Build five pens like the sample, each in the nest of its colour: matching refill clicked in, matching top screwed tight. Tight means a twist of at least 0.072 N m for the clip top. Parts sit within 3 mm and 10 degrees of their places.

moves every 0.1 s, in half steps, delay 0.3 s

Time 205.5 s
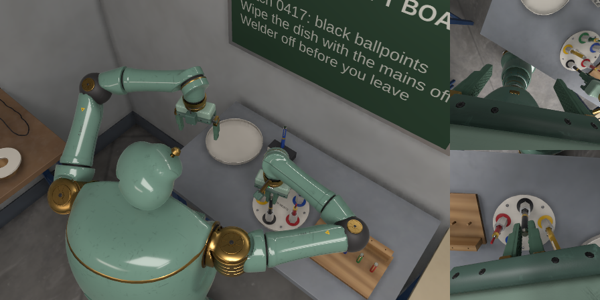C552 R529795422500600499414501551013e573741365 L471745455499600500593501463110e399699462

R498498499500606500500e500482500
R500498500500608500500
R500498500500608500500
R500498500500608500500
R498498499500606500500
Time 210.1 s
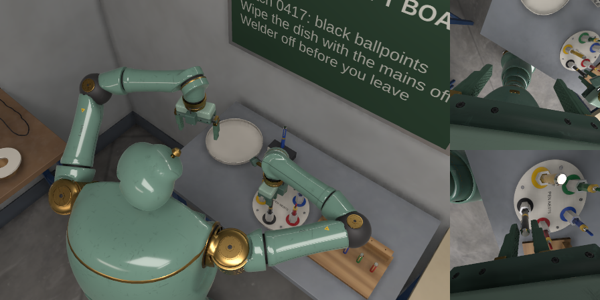C552 R529795422501600499549500587023e573735365 L471745455500600500593501463110e399700462

R499498497502394501500e499506497
R500500500502392501500
R500500500500392500500
R498500499500396500500
R500498500500394500500
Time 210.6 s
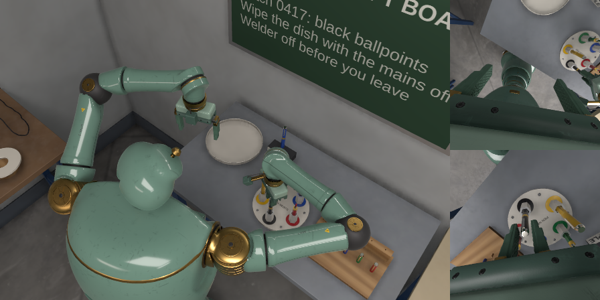C552 R529795422500600499454501589023e573739365 L471744455500600500593501463110e399700462

R500500500500394500500
R499500497500394500500
R498500499501394503500
R500498500501392503500
R500498500500394500500
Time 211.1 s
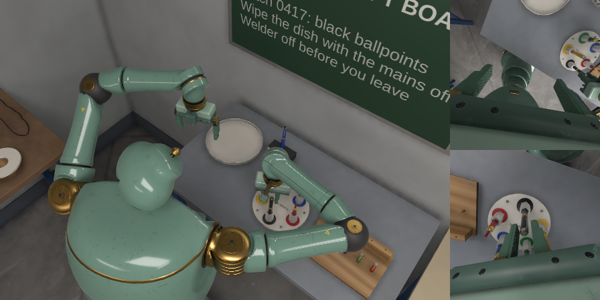C552 R529795422501600499401501512023e573742365 L471745455499600500593501463110e399700462

R501498498500392500500
R498500499500392500500e500508500
R500500500500416500500
R500500500500460500500
R498500499500490500500
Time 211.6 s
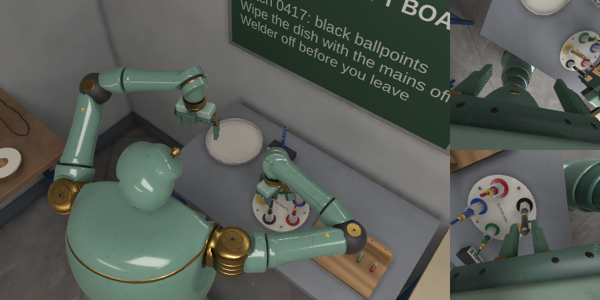C552 R529795422500600499436499423023e573746365 L471745455500600500593501463110e399700462

hold
hold
R501498498
R501498498500500500478
hold
hold
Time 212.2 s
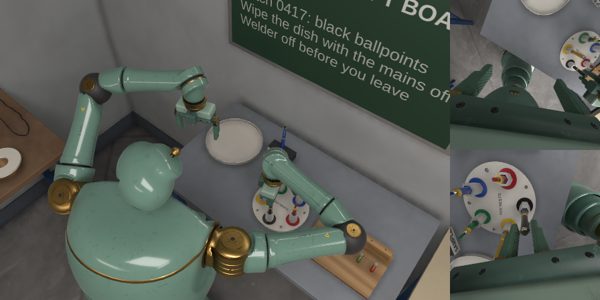C552 R529795422500600499459499409023e573747365 L471745455499600500593501463110e399699462

hold
R498500499500524500500
R498500499500566500500
R500500500500594500500
R500500500500604500500
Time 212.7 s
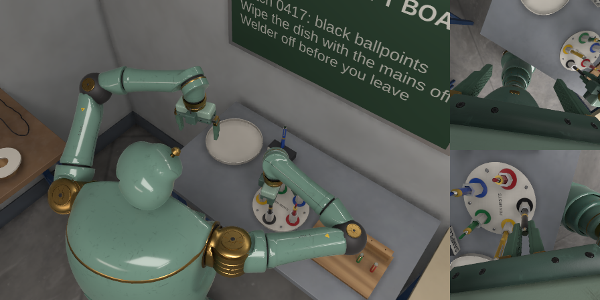C552 R529795422500600499460499409013e573746365 L471745455499600500593501463110e399699462

R498500499500606500500
R498500499500606500500
R498500499500606500500
R498500499500606500500
R498500499500606500500
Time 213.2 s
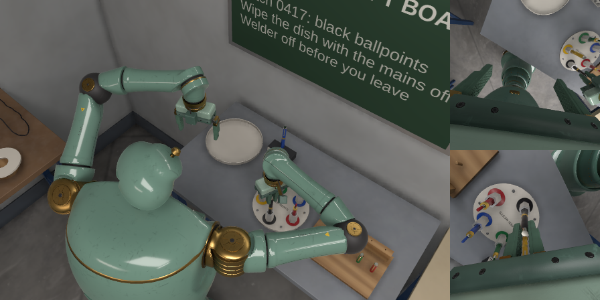C552 R529795422500600499406500465013e573744365 L471745455499600500593501463110e399699462

R498500499500606500500
R498500499498606499500
R498500499498604499500e502480501
R498500499500604500500
R499500497500606500500
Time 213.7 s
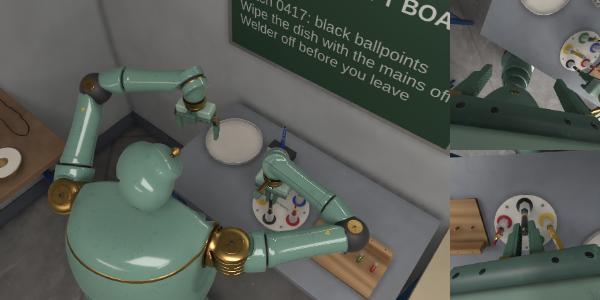C552 R529795422500600500419500558013e573741364 L471745455499600500593501463110e399699462

R499500497500606500500
R498500499500606500500
R498500499498606499500
R498500499497606501500
R498500499499606502500
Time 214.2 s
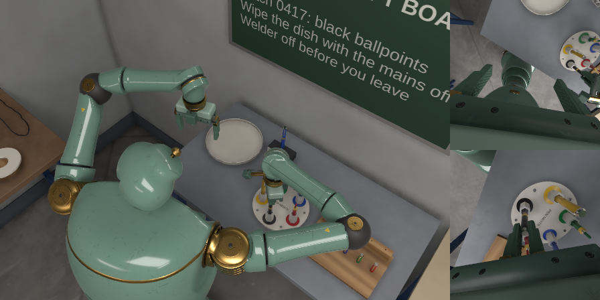C552 R529795422501600500503500600013e573737364 L471745455499600500593501463110e399700462

R498500499500606500500
R498500499500606500500
R498500499500606500500
R498500499499598502500
R498500499499588502500
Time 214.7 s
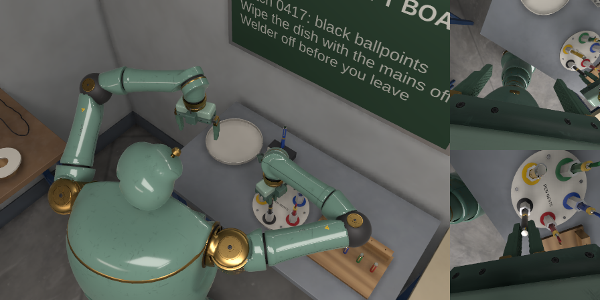C552 R529796422501600499584500554013e573734365 L471745455499600500593501463110e399700462

R498500499500570500500e500484500
R498500499500550500500
R498500499499532502500
hold
hold
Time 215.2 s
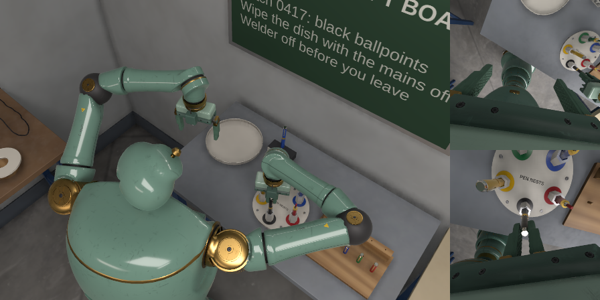C552 R529796422501600499597499474013e572731365 L471745455499600500593501463110e399700462

hold
R498500499500500500511
hold
hold
R500498500
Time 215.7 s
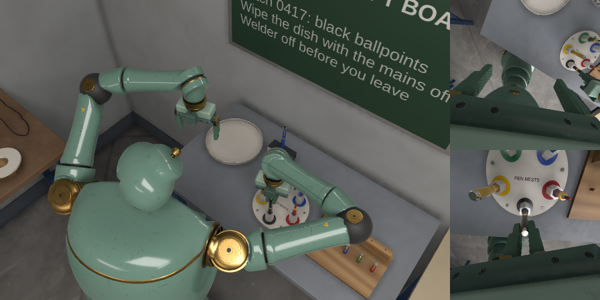C552 R529796422501600499592499461013e572730365 L471745455499600500593501463110e399700462

R500484500
R501462498502496501500
R507454495502476501500
R517462488500440500500
R534480481500414500500
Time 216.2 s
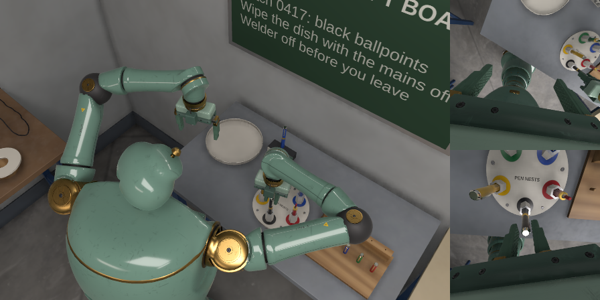C552 R529795422500600499592499461024e572730365 L471745455499600500593501463110e399700462

R552494472500406500500
R568504462500406500500
R580512455501406498500
R588518452499408497500
R592522450499412497500
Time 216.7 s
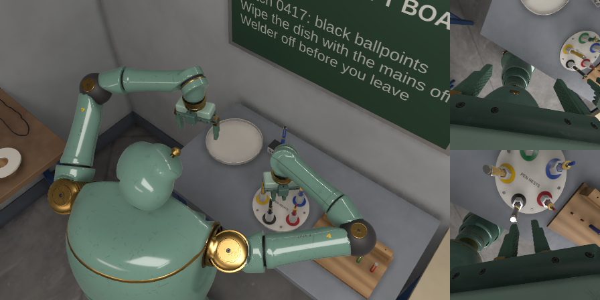C552 R536787418500600500599500515024e573732355 L471745455500600500593500463110e399700462

R592526450501416498500
R592528450501420498500
R588530452499420497500
R591532452499416497500
R588536452501412498500
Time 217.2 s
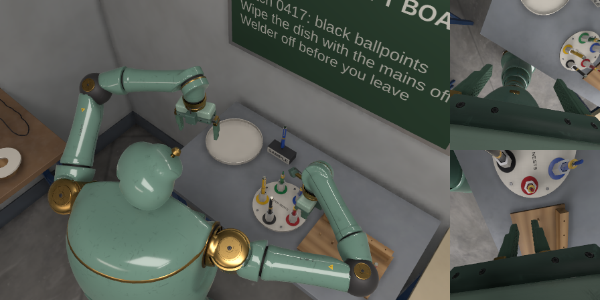C552 R559792405499600500556500583024e571740334 L471745455500600500593500463110e399700462

R582538456501408498500
R571536461502408496500e490514479 Le500498500
R557536470502406496500e493514487
R538530481501418498500e496508494
R521522488499436497500e498506499
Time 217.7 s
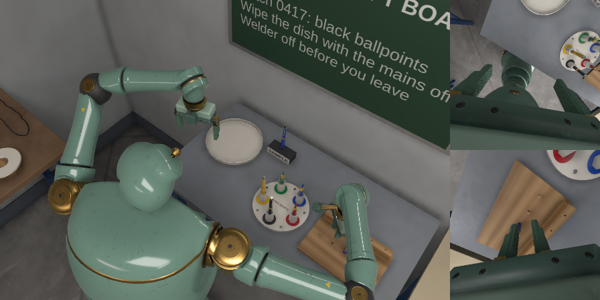C552 R582801393499600500482500598024e567744322 L471745455500600500593501463110e399700462

R509512496501460498500
R503504499501482498500
hold
hold
R500518500
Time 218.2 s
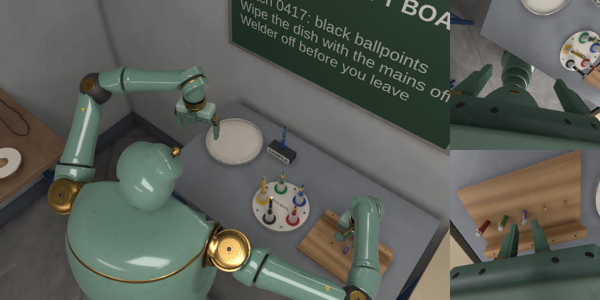C552 R591808388500600500426500567024e566746320 L471745455499600500593501463110e399699462

R500536500498500499500
R500542500
R498536499
R498522499
hold
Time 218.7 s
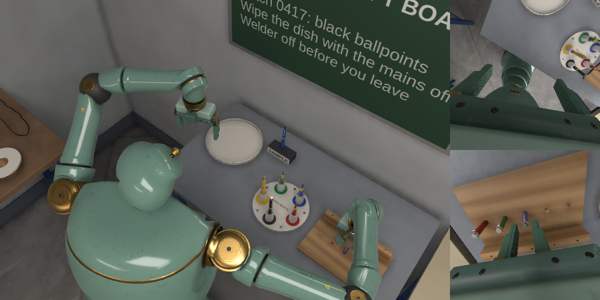C552 R591812388500600499424501565024e567746321 L471745455499600500593501463110e399699462

hold
R500498500500500500476
hold
hold
hold
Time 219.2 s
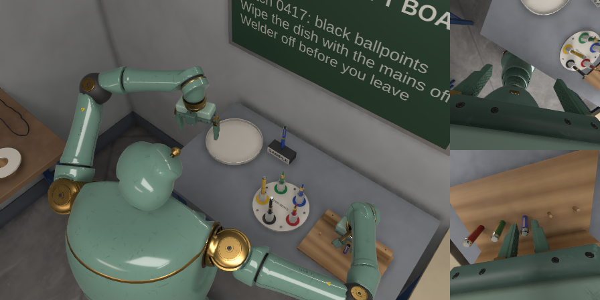C552 R591817388500600499424501565024e567745322 L471745455499600500593501463110e399699462

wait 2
R498476499
R496450503500494500500
R484440523500468500500
R469440545500442500500
R457446564500438500500
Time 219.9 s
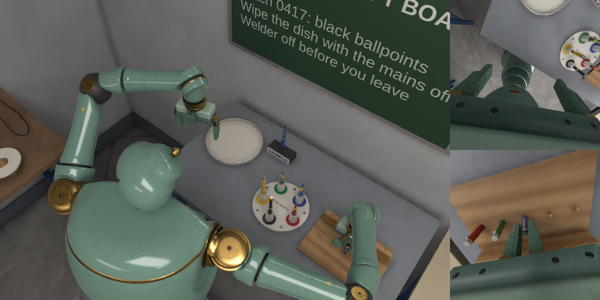C552 R591815388500600499424501565013e567745322 L471745455499600500593501463110e399700462

R452450574500446500500
R449454580500452500500
R447454579500456500500
R446456581501458503500
R446460581501458503500e510464579 Le500500500
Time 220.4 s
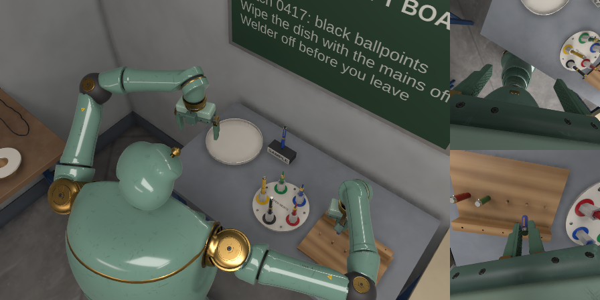C552 R583801401501600500404501528013e570742330 L471745455499600500593501463110e399699462

R446464581502456501500
R446464582503454499500
R444472581502448501500
R449480575500442500500
R463494556502446501500
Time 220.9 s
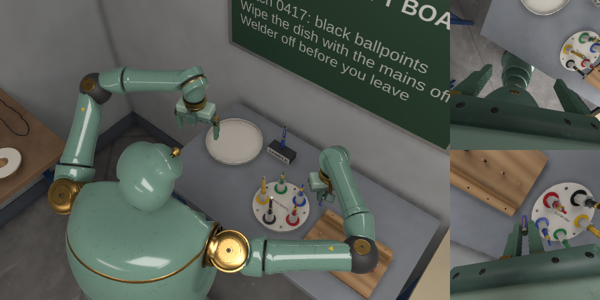C552 R570790422500600500401500488013e573734350 L471745455499600500593501463110e399699462

R478506531502456501500
R492506512502474501500
hold
hold
hold
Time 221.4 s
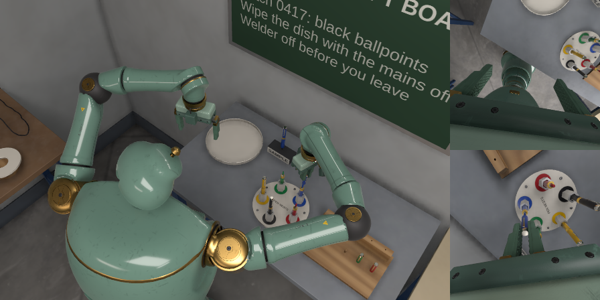C552 R559786439500600500417500444013e572730368 L471745455499600500593501463110e399699462

R501510498498500499500
R501522498
R500528500
R500526500e500500500
R499516497e500500500
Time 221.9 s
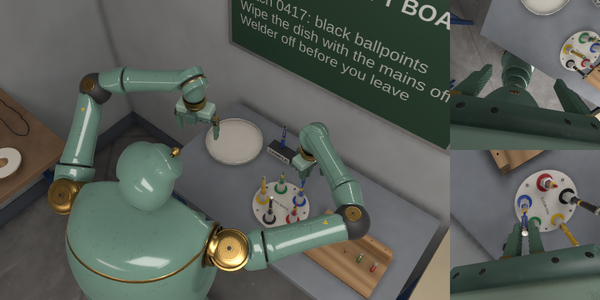C552 R559787439500600500420500440013e572731368 L471745455499600500593501463110e399699462

hold
hold
hold
R500500500
R500502500
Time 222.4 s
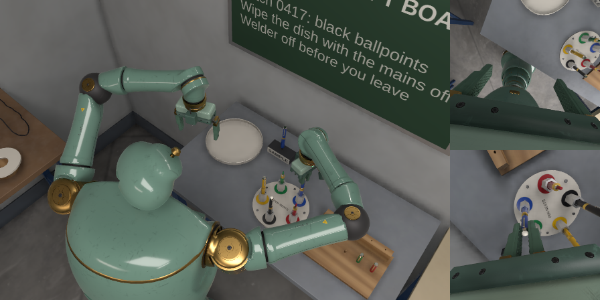C552 R559793439500600499420500440013e572732369 L471745455499600500593501463110e399700462

R500504500
R500506500
R500508500
R498508499500508500500
R499504497500546500500
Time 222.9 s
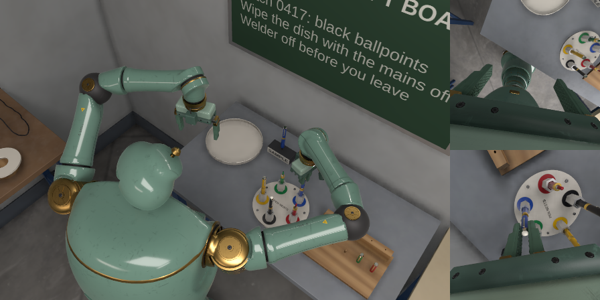C552 R559794439500600499420500440013e572733369 L471745455499600500593501463110e399699462

R500500500500586500500
R500500500500608500500
R500500500498612499500e497482505
R498500499498610499500
R498500499500610500500
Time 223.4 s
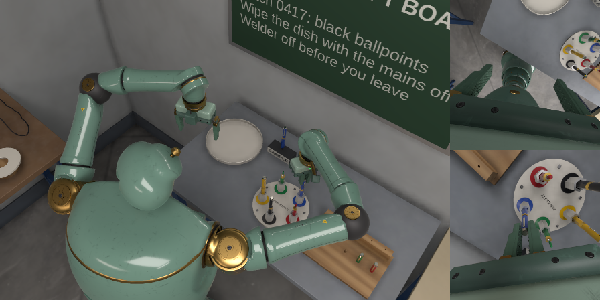C552 R559795439500600499402500479013e572732369 L471745455499600500593501463110e399699462

R498500499501612498500e496480503 Le502500501
R498500499500612500500
R498500499500612500500
R500500500500612500500
R500500500500612500500
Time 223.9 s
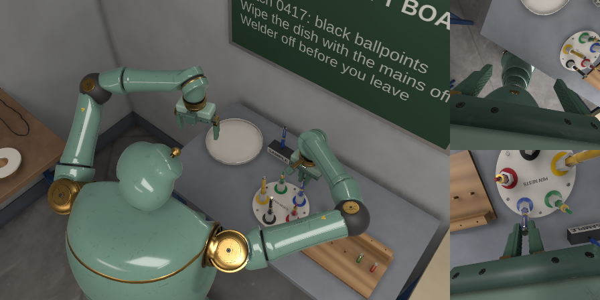C552 R559795439501600499431501573013e571728369 L471745455499600500593501463110e399700462

R498500499500612500500
R498500499500610500500e501502498
R500500500500612500500
R500500500502612501500e501502498
R500500500500612500500
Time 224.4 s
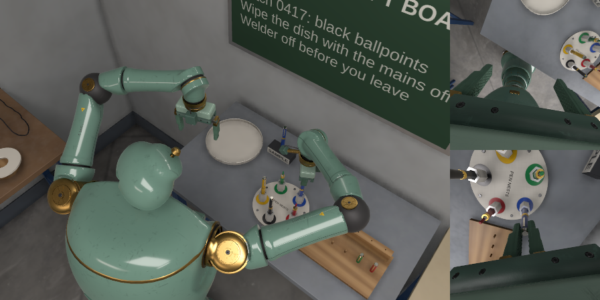C552 R559795439501600499527501596013e570724370 L471745455499600500593501463110e399700462

R498500499500612500500e501502498
R499500502500612500500
R500500500502612501500e503510499
R500500500502610501500
R498500499503612499500
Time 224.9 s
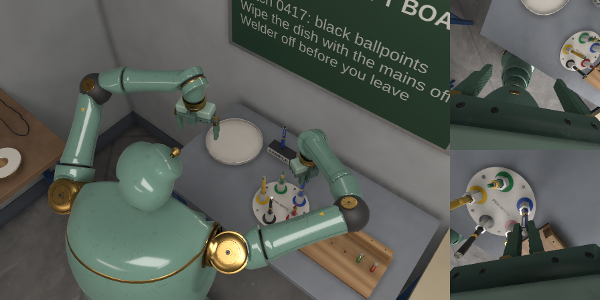C552 R559795439501600499596500526013e570724370 L471745455499600500593501463110e399700462

R497500501501610498500e501502498
R499500502500612500500
R500500500502604501510e502508501
R500500500502566501500
hold
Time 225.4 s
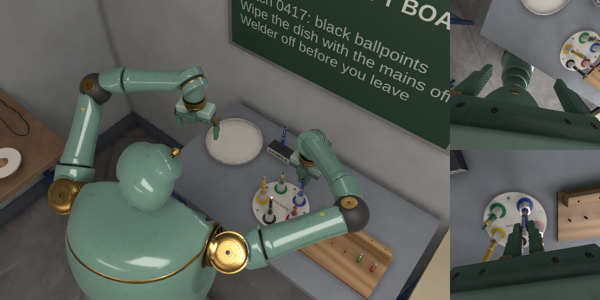C552 R559795439501600499573499431013e570724370 L471745455499600500593501463110e399700462

hold
R498500499500492500500
R498498499500456500500
R500498500500416500500
R501500498500398500500
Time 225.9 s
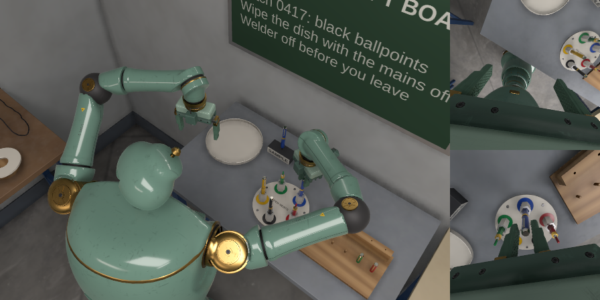C552 R559795439500600499541499409023e570725370 L471745455499600500593501463110e399700462

R501500498500394500500
R498500499500394500500
R498498499500394500500
R498498499500394500500
R500500500500392500500e502508496
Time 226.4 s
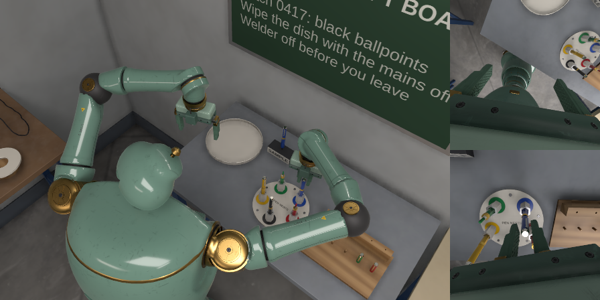C552 R559795439500600499594499465023e571729369 L471745455499600500593501463110e399700462

R501500498500394500500
R500498500500394500500
R498500499500392500500
R501500498500394500500
R501500498500394500500
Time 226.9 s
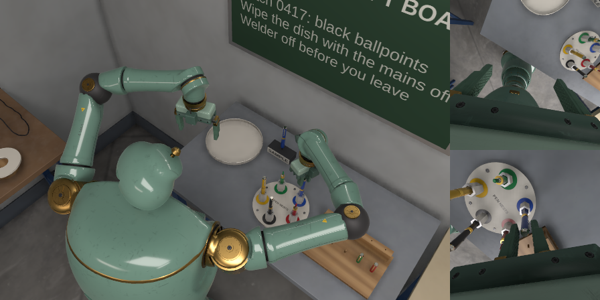C552 R559795439500600499581500559023e572732369 L471745455500600500593501463110e399700462

R500500500500392500500
R498500499500394500500
R498498499500394500500e501508498
R498498499500394500500
R498498499500394500500
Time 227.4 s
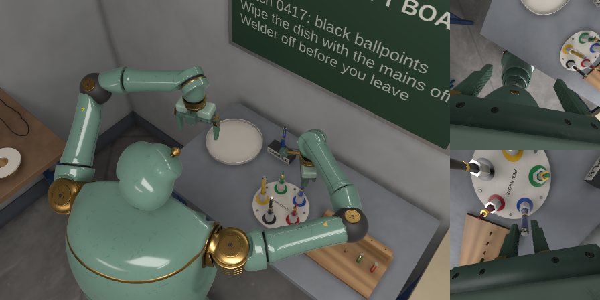C552 R559795439500600499496501600023e572737369 L471745455499600500593501463110e399700462

R498500499501394503500
R501500498500400500500
R501500498500436500500
hold
hold
